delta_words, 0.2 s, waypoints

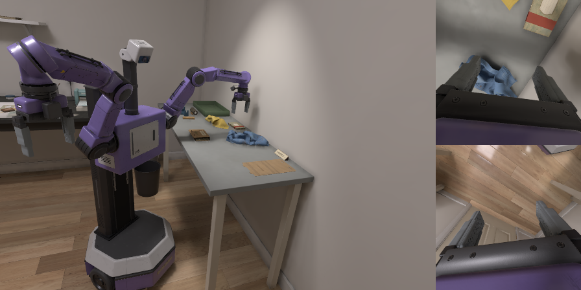R -404 280 583, 0 100 0, 45 0 89, 94. L 182 414 1593, 0 100 -1, 85 1 52, 94. Base. Camera 569, 3 39 92, 100 -9 0

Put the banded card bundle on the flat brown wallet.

R right 1 L right 7 down 32 away 57 ccw 1 B501500500
